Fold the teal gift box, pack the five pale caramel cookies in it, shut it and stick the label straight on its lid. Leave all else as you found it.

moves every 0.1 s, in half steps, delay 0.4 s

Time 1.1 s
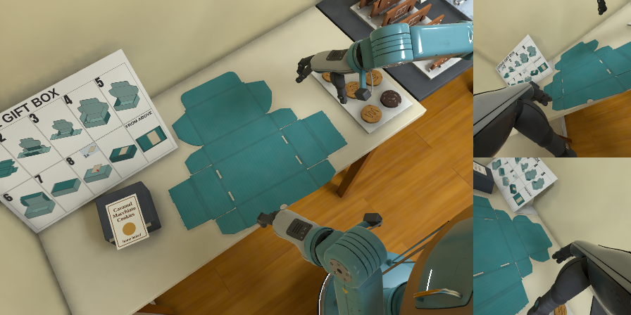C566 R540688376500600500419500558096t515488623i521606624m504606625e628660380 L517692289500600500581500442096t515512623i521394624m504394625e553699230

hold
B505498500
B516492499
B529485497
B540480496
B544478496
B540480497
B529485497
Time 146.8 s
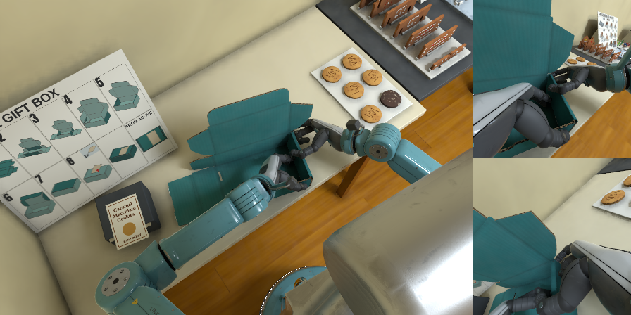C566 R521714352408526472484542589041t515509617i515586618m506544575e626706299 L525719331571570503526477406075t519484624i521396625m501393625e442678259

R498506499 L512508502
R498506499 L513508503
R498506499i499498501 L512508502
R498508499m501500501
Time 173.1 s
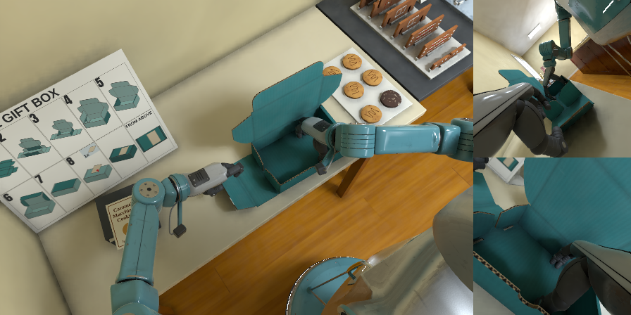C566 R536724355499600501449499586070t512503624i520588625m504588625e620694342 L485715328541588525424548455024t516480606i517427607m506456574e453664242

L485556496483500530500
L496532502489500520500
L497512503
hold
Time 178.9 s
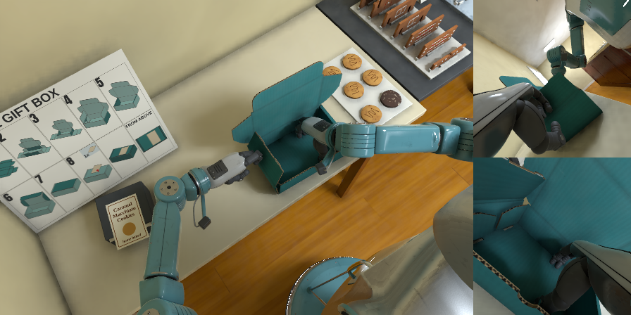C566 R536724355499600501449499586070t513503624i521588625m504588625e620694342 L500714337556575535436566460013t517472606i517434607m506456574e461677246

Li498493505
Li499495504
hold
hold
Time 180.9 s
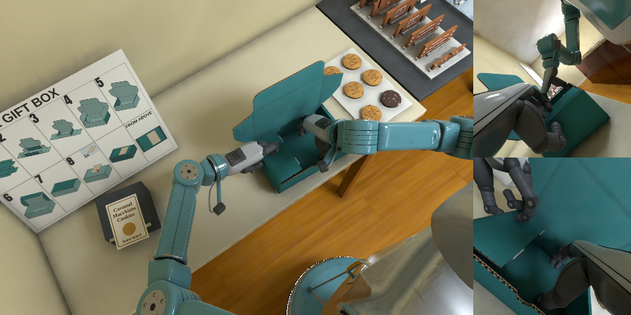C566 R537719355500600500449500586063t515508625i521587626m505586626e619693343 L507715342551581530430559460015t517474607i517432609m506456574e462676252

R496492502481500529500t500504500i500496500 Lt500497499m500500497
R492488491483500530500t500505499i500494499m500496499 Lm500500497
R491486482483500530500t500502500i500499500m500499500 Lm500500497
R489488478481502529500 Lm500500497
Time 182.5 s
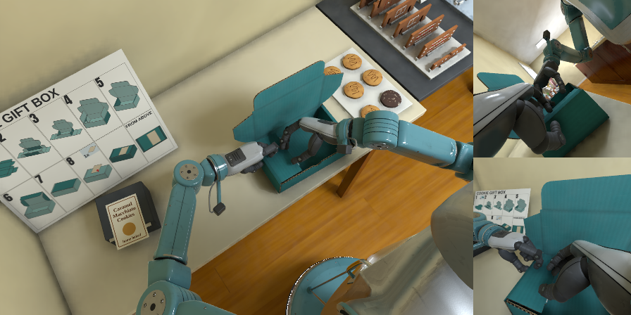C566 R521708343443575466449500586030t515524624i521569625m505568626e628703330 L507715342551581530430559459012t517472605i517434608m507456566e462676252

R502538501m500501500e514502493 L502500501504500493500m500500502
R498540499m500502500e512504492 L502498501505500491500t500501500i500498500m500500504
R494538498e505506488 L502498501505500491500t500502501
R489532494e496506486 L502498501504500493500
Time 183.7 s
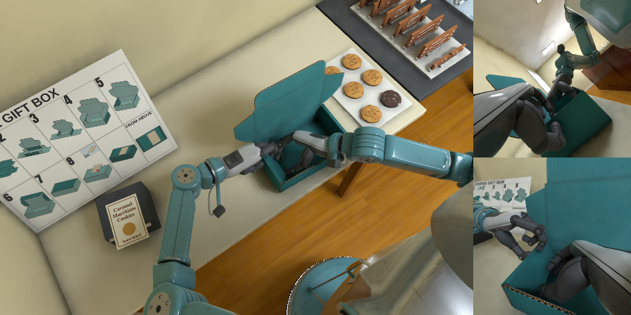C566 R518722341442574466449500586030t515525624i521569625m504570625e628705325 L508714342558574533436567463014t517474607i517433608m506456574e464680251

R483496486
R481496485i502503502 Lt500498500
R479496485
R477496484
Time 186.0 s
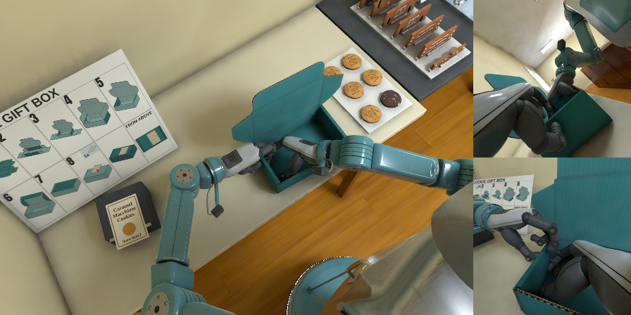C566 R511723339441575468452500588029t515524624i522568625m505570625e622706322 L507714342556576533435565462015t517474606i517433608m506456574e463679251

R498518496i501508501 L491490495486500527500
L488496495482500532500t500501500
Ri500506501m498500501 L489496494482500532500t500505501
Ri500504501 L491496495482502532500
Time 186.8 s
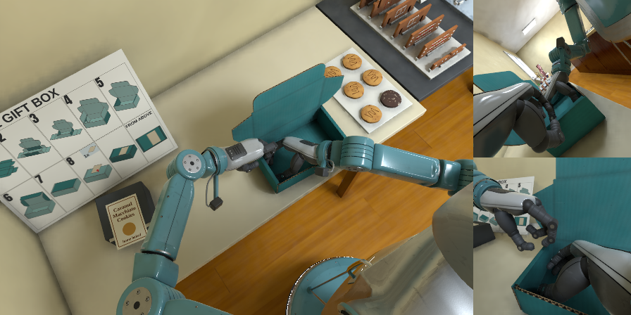C566 R511723338441574468451498587032t515524624i522572626m505569625e622706322 L504711339533592520420539454011t518470606i517433608m506456574e456667252

R501518498i501500500m498500502 L499504502482500532500
L503506503484500529500
Ri501500500 L502508504488500521500
Ri501499500 L500514503493500512500
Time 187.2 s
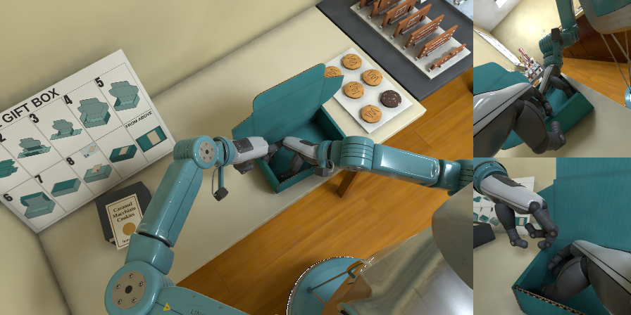C566 R511723338440574468451498587031t515524624i521572626m504569625e622706322 L501711337510599506414512451013t518473607i517433608m506456574e454658257

Rm497502502 L500520500
Ri500498500 L498526499
L497532497
L495530496i499497505
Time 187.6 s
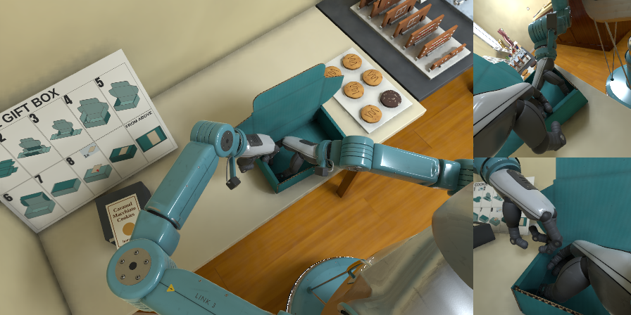C566 R511723339440574468451498587031t515524624i521572626m504568625e622706322 L501713337492600495413491451013t518473607i518433607m506456574e456652265

Ri501497500
Rm498502501 Li498495508
Li498494509
Ri501497499 Li497492509
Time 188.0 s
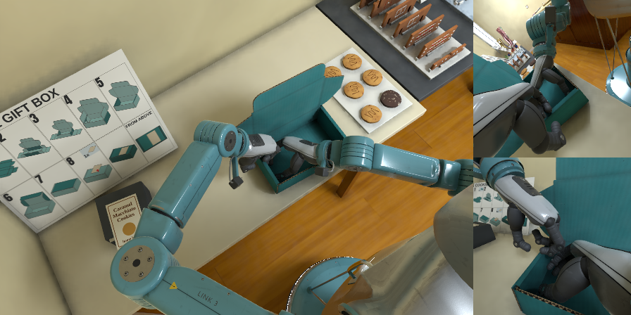C566 R511723339440574468451498587031t515524624i521571626m504569626e622706322 L501714338492600496413491451012t518473607i519437603m506456574e457653266

Li497491509
Rm498502501 Li497490509
R504514498 Li497489509
R507508501 Li497489509
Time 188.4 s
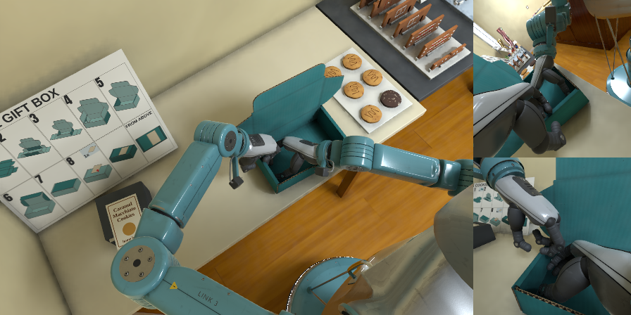C566 R511723339440574468451498587030t515524624i521571626m504569625e622706322 L502714338492600496413491451011t518473607i518437604m506456574e457653266

R511502506m499501501 L494524495i497488509
R515496510498502496500 L496518499497500503500i497487509
R520488514i499501500 L499510502499500502500
R520482517m500499500 L500500503i497487508
R515486513m501498499 L502500504i497487506
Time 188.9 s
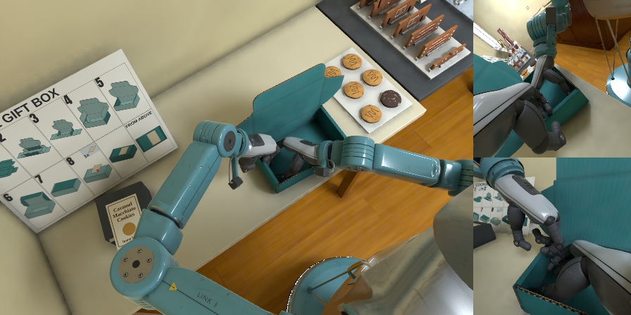C566 R512722338441574468451499587030t515524624i522568625m503571626e623706322 L501714338492600497413492451012t518473607i518436606m507456574e456653266

R506492505
R502498501 Li501504496
Li502509494
Li502509495
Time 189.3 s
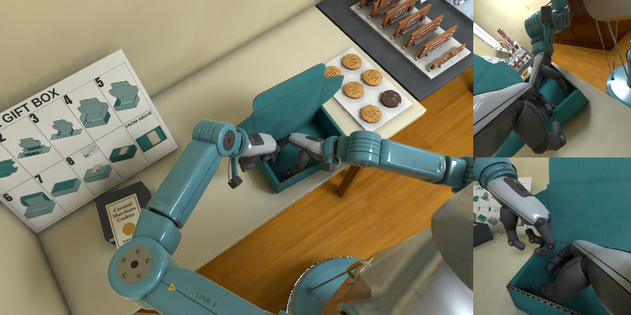C566 R515721340442575468451500587030t515524624i521568625m503571626e625706324 L501713338492600496413492451013t518473607i517434609m507456574e456652266

L500500500
hold
L500500497
hold
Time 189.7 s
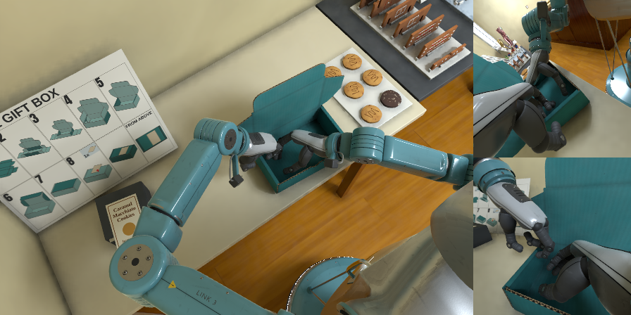C566 R517719341442575468452500587030t515524624i521569625m504569625e626706324 L502713338492600496413491451016t518473607i516429610m507456574e457652266

hold
R521476509503500497500t500499500i500502500m500501500 L494474492501500498500t500502500i500498500
R544450518506500489500t500493500i500507500m500507500e520484535 L486448483503498497500t499506500i499494499
R559434520512500479500t500488500i500512500m500512500e512474551 L482452472509492489500
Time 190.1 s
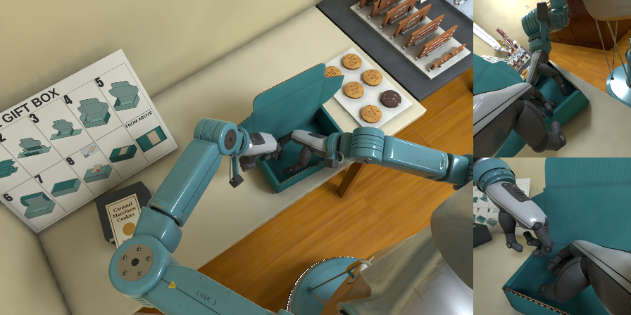C566 R517719341442575468452500587030t515524624i521569625m504569625e626706324 L502713338492600496413491451013t518473607i517433608m507456574e456652266

R563430518517500470500t500484500i500515500m500515500 L477472465514488480500
R559442520518500466500 L476484462516488474500i500499500e476506416
R553460520518500466500 L478490464519486474500e483506416
R549480525518498466500t500498500 L478490464519486474500
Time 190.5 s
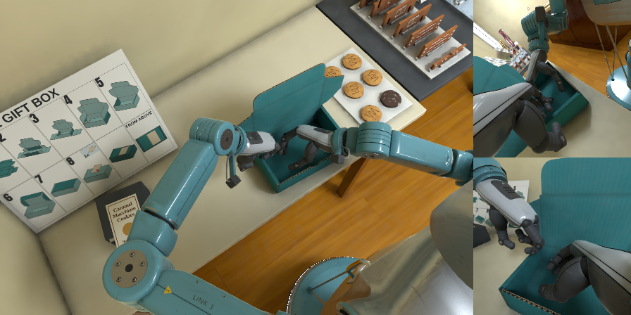C566 R521714343444577469452500588034t515523624i521571625m504571625e628704328 L500707336493600497414492450017t517475607i517431608m507456574e454650263

R544492528518498466500 L478490464518486476500
R541496529518500466500 L477492465518486476500
R544498528518500466500 L478492467518488476500
R556500539515502469500 L483492473514490480500
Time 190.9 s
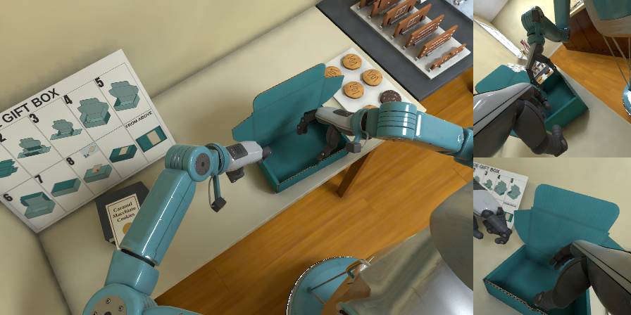C566 R535703348464591480452500588063t515507624i521586625m504586625e627698339 L496702329509599509419513442022t517479607i517427607m507456574e450650246

R570502550513504475500 L490494481509492486500
R580506560507506485500e570476519 L495498491504496493500
R584508564502506494500
R585508567501506498500
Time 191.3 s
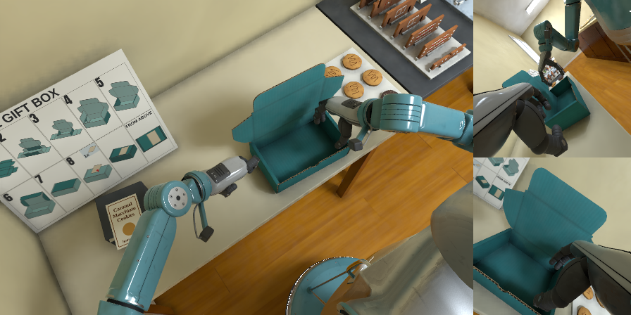C566 R546702354488599493451500587064t515507625i521586625m504586625e626692346 L492700322525594524430535438022t517479607i517427607m507456574e449652228

R582508565500508500500
R566508552
R549506538500504500500
R528502520
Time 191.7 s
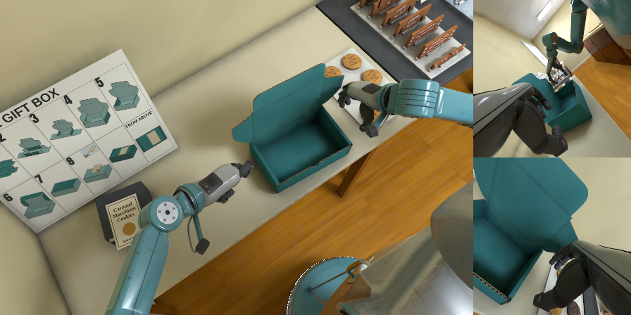C566 R563703367500600500455500589064t515507625i521586625m504586625e640687349 L491699320530591529435542437022t517479607i517427607m507456574e450652223

hold
hold
hold
R500528500
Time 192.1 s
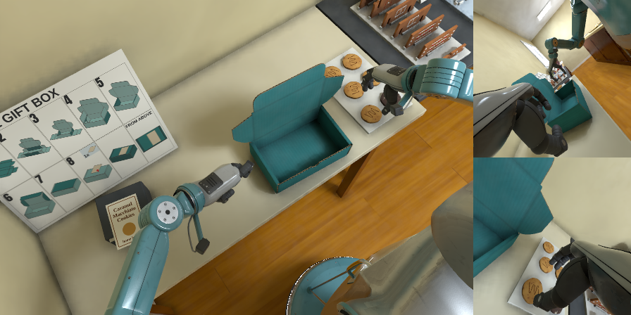C566 R578704378500600499459500591064t515507625i521586625m504586625e656682347 L491699320530591529435542437022t517479607i517427607m507456574e450652223

R500558500
R501570498
R501570498
R500558500e508510484
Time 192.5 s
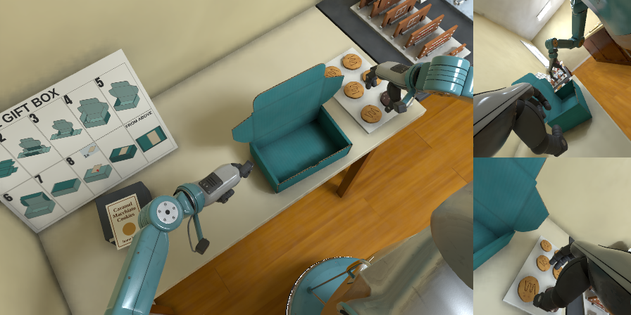C566 R579704379500600500459500591064t515507625i521586625m504586625e657681347 L491699320530591529435542437022t517479607i517427607m507456574e450652223

R500544500e506506489
R500524500
hold
hold
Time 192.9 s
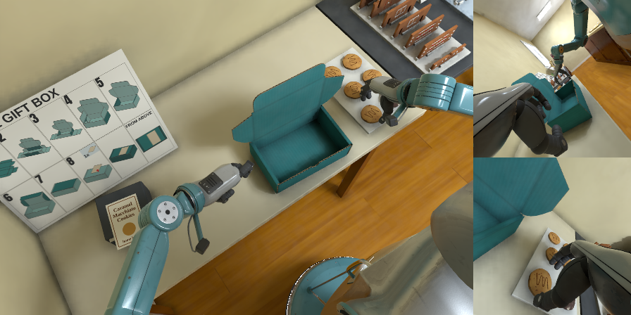C566 R579718379500600499459501591064t515507625i521586625m504586625e659685342 L491699320530591529435542437022t517479607i517427607m507456574e450652224

Rt500503500i500496500m501497500
Rt500505500i500494500m501495500
Rt500500499
Ri500495500m500495500
Ri500495500m500495500
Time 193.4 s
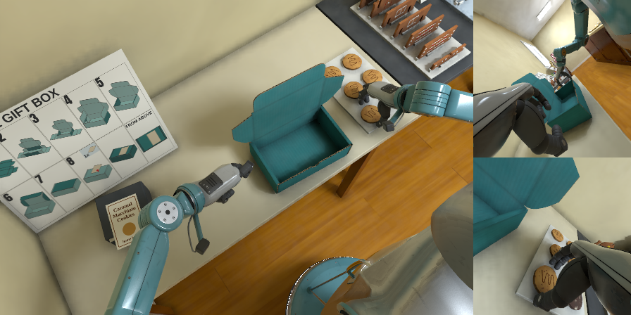C566 R579723379500600501459499591064t515507625i521586625m504586625e660686341 L491699320530591529435542437022t517479607i517427607m507456574e450652223

Ri500495500
Rt500500501m500496501
Ri500495501m500496501
Ri500495500m500496500
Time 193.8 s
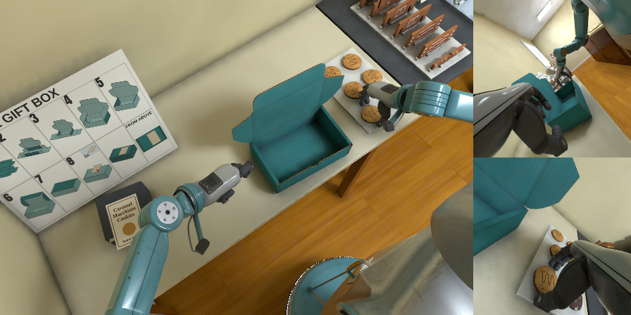C566 R579723379500600501459499591060t515507624i521582625m504582625e660686341 L491699320530591529435542437022t517479607i517427607m507456574e450652223

Ri500495500m500495500
R503506497i500494500m500495500
Rm500495500
Ri500494500m499500500
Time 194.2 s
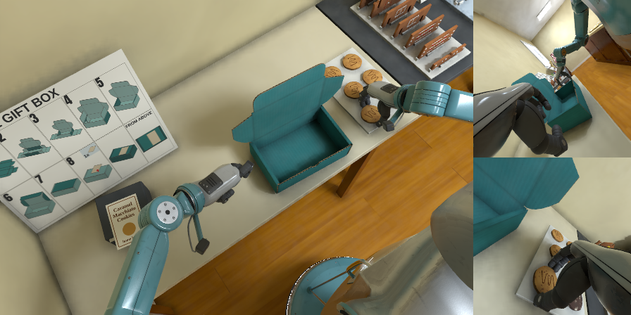C566 R579723379499600501459499591055t515507624i521578626m504577625e660686341 L491699320530591529435542437022t517479607i517427607m507456574e450652223

Ri500493500m500501500
hold
Ri500497499m500499500
Rt501506500i500495498m500497499
Rt501512500i500491498m500496499
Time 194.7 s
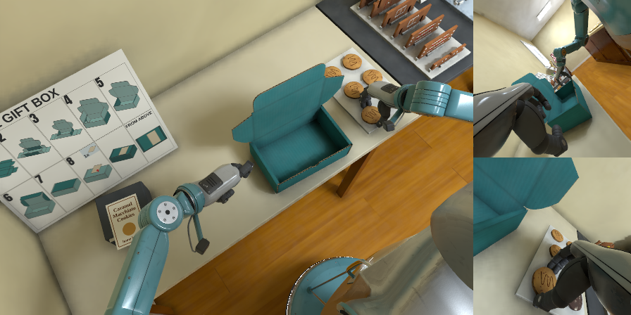C566 R579723379499600501459499591052t515506625i521574626m504572626e660686341 L491699320530591529435542437022t517479607i517427607m507456574e450652224

Rt501515499i500490498m500495499
R501504498
R501502498i499490498
R501496498
R501484498
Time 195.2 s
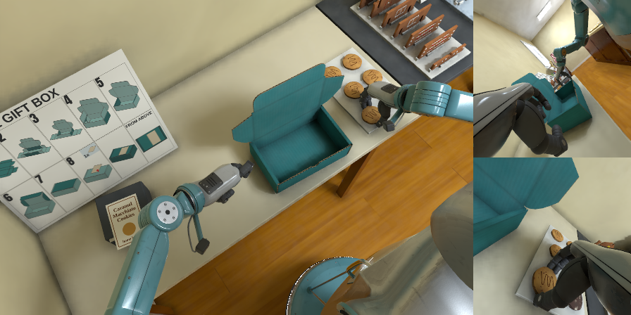C566 R579723379499600501459499591050t515507625i521572625m504572625e660686341 L491699320530591529435542437022t517479607i517427607m507456574e450652224

R500462500
R497442497500498500500
R489430485500494500500
R477428471500492500500
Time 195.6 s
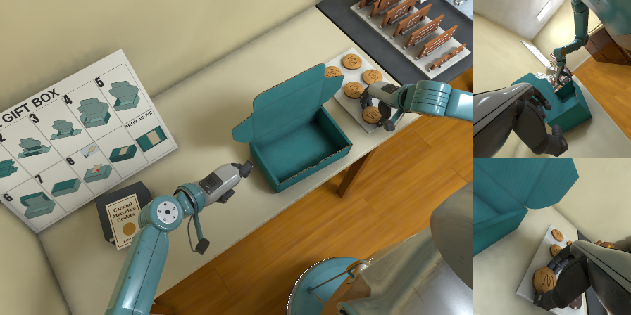C566 R579722379500600500459500591049t515508624i521572625m504571625e660685341 L491699320530591529435542437022t517479607i517427607m507456574e450652224

R456448453498490499500
R435470441498490499500
R422486444
R414494450500498500500
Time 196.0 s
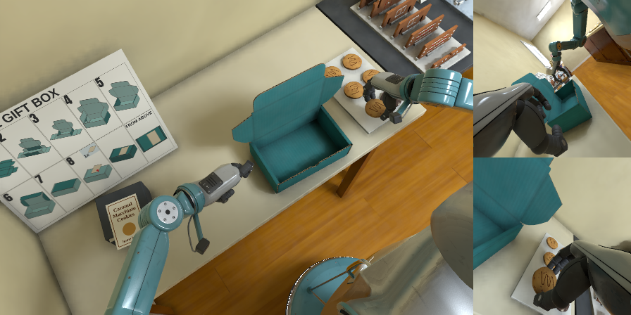C566 R577710377500600500456500590049t515508624i521572625m504571625e659683344 L491699320530591529435542437022t517479607i517427607m507456574e450652223

R409498456e398514504
R410504462e405508499
R422524469
R438548478
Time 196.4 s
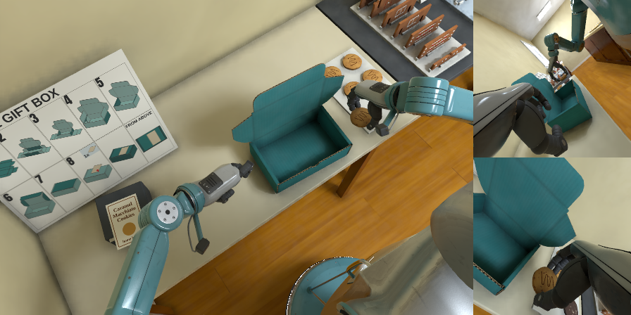C566 R563704365500600500452500588049t515508624i521572625m504571625e643687348 L491699320530591529435542437022t517479607i517427607m507456574e450652224

R462564492
R485570503t499514499 L500500500
R498558506
R502542504
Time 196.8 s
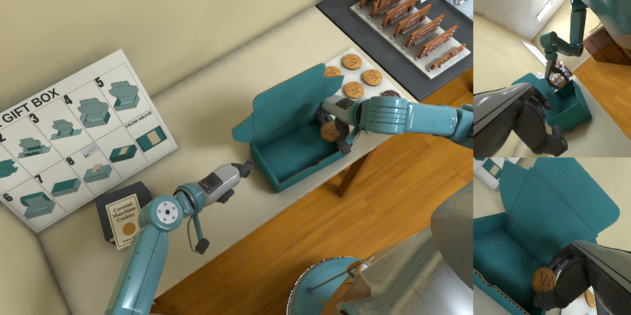C566 R545707358500600500452501588049t515508624i521572625m504571625e623690347 L490699320530591529435542437022t517479607i517427607m507456574e450652224

R502532501
R500526500
R500516500
hold
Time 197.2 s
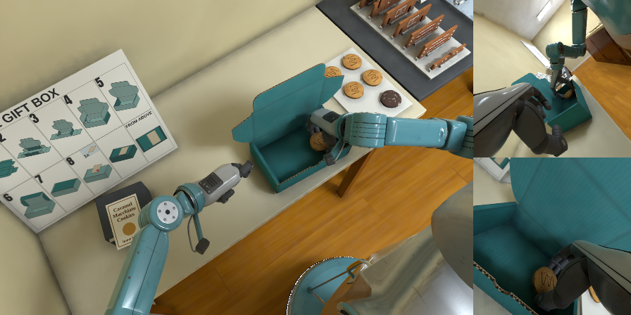C566 R541720358500600499452501587049t514508624i521572625m504571625e622694343 L491699320530591529435542437022t517479607i517427607m507456574e450652224

Rt502514500
hold
Rt501511500i500493499m500497499
Rt500504500i500498500m500499500
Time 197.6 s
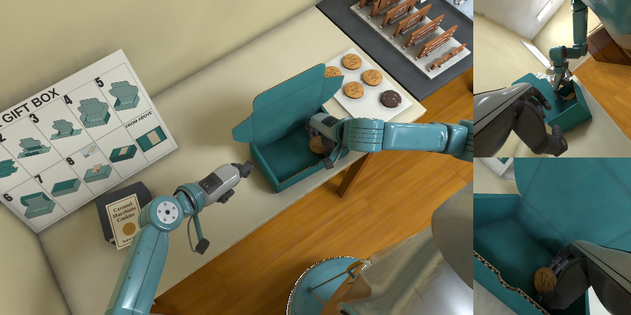C566 R541724358500600500452500587049t514508624i521571625m504571625e624695341 L491699320530591529435542437022t517479607i517427607m507456574e450652223

Rt499500500i500501500m500501500
Rt500499500i500502500m500502500
Rt500499500i500503500m500503500
Rt500499500i500504500m500503500
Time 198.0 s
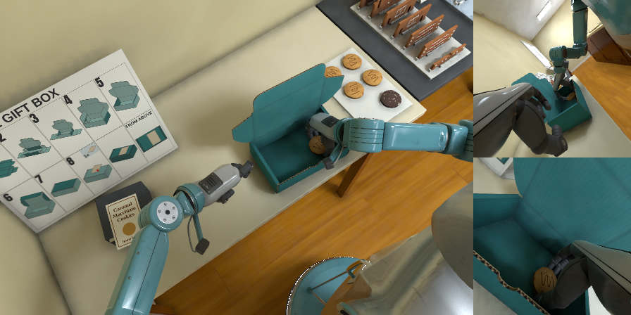C566 R541724358500600500452500587049t514507625i521571625m504571625e624695341 L491699320530591529435542437022t517479607i517427607m507456574e450652223

Rt500496499i500509500m500508500
Rt501495500i500517500m500517500
Rt501497500i500518500m500518500
Rt501501501i500515500m501514500
R500498500t501504500m501509500
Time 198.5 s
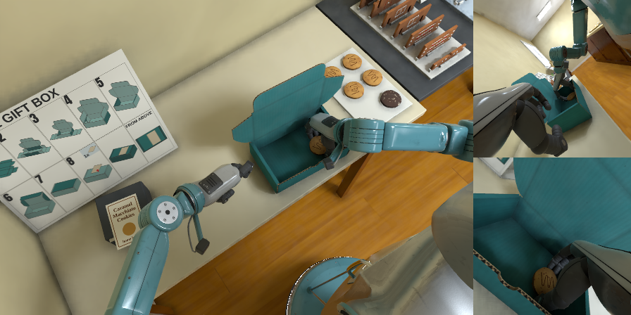C566 R541724358500600500452500587053t514505624i521572625m504573625e624695341 L491699320530591529435542437022t517479607i517427607m507456574e450652224

R501474498t500505500i500497500
R501446498t500505499i500493500m500500501e486484520
R507422495t500503500m500494501
R518412497m499493500
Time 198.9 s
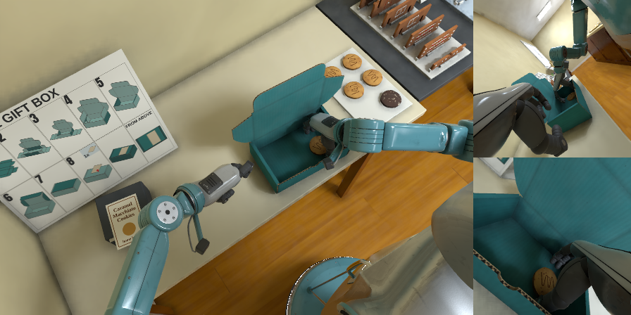C566 R541724358500600500452500587075t515501624i521591625m504589625e624695341 L491699320530591529435542437022t517479607i517427607m507456574e450652224

R544430510
R571458527
R586482537m500499500
R589494542e597480508
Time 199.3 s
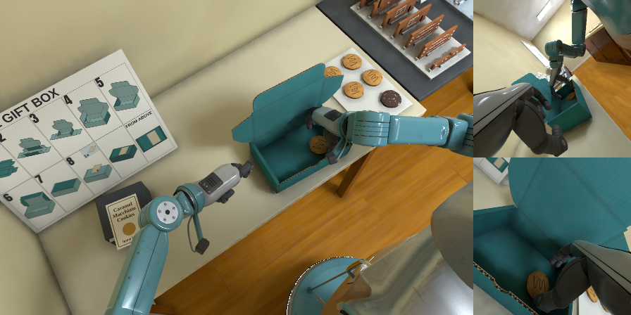C566 R542714357500600500452500588068t515507624i521587625m505592625e622693345 L490699320530591529435542437022t517479607i517427607m507456574e450652223

R582500552500504500500e593474507
R567502566500508500500e576474503
R541502583501516498500e539478506
R519502593501522498500
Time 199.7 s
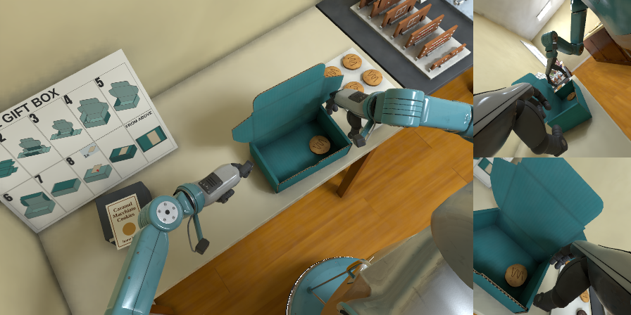C566 R555703362500600500452500587065t515507624i521587625m504587625e632689348 L491699320530591529435542437022t517479607i517427607m507456574e450652223

R505502598500524500500
R498504594500522500500
R496502577500518500500
R495500556502514501500
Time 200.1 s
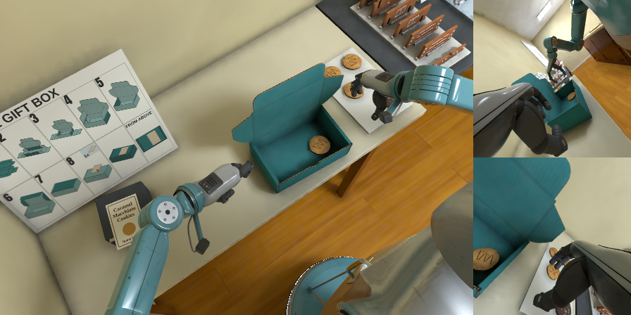C566 R570704376500600500457500590065t515507624i521587625m504587625e648684349 L491699320530591529435542437022t517479607i517427607m507456574e450652223

R497500529503508500500
hold
hold
hold
